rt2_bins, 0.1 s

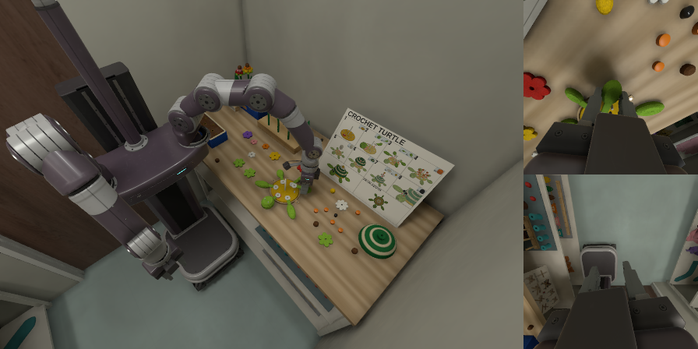R 415 -124 122, 1 0 -100, 18 -98 0, 44. L 441 448 40, 4 -10 -99, 61 -78 10, 33. Base. Camera 778 -29 876, -49 37 -79, 65 76 -4

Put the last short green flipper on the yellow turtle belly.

0 128 128 128 128 128 128 137 130 126 127 128 128 128 255 128 128 128
